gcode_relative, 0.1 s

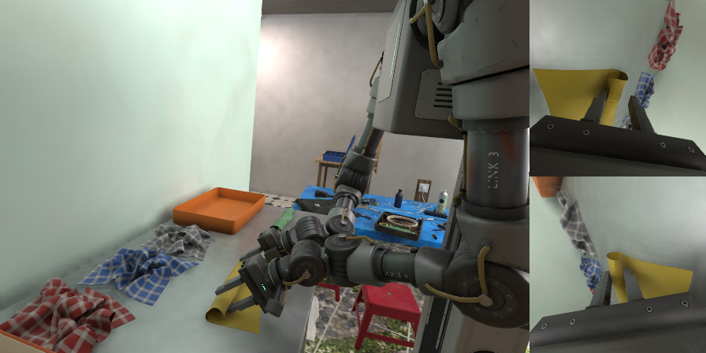R 425 -50 26, 82 6 -57, -57 -4 -82, 23. L 407 136 36, 80 6 -59, 59 5 81, 39. Base. Camera 201 670 452, 25 -94 -21, -96 -27 8

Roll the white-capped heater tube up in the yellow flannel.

T1 G91 G1 X0.0 Y0.0 Z0.0 A0.0 B0.0 C0.0 S20.0
T2 G91 G1 X-1.1 Y-0.2 Z2.8 A-0.3 B2.2 C0.0 S42.4
